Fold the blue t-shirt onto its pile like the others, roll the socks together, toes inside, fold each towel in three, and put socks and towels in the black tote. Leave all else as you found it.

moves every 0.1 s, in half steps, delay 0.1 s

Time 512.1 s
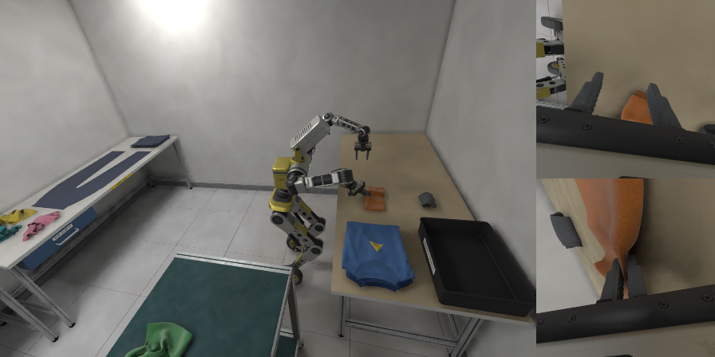C532 R637772588578559478443581516007e580697543 L639734647500600500596500472060e591671701

hold
R500500500
hold
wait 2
R496500501
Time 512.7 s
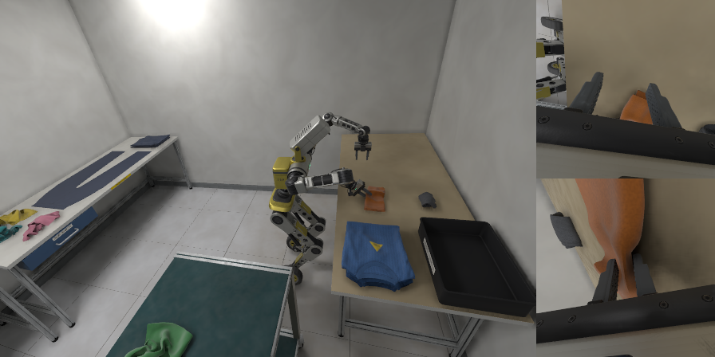C532 R636772588578559478443581516021e580697543 L639734648500600500596500472060e591671701

R492498502
R489498504
R487498504
R485500505
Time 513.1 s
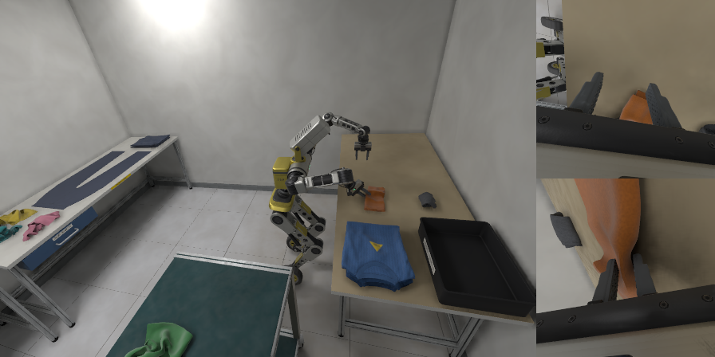C532 R635772588578559479443581516021e580697543 L639734648500600500596500473060e591671701

R485500505
R487500504
R487498504
R487498504
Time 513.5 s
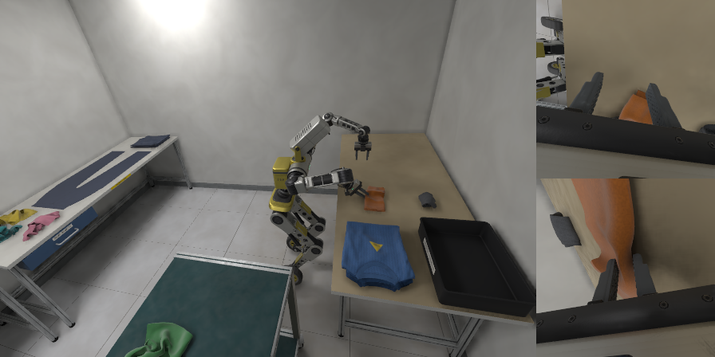C532 R631771589578559479443581516021e580697543 L639734648500600500596500473060e591671701

R487500504
R482494501501500504500
R477482499502500512500
R475472495503500518500e485468477
